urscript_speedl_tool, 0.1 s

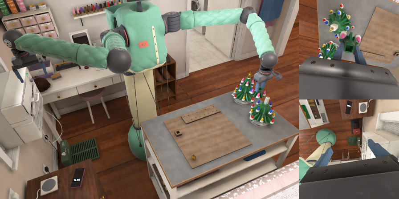R -664 582 932, 0 100 0, -88 0 -47, 110. L 621 885 1068, -1 100 0, -92 0 -39, 33. Base. Camera 1977, -6 65 76, 100 9 0

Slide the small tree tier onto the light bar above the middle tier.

speedl(in_tool([0.000, 0.000, 0.000, 0.00, 0.00, 0.00]), a=5) # right
rq_move(0) # right
speedl(in_tool([0.066, -0.175, 0.019, -0.02, 0.02, 0.05]), a=5) # left
rq_move(202) # left
set_base([0.000, 0.000, 0.00])
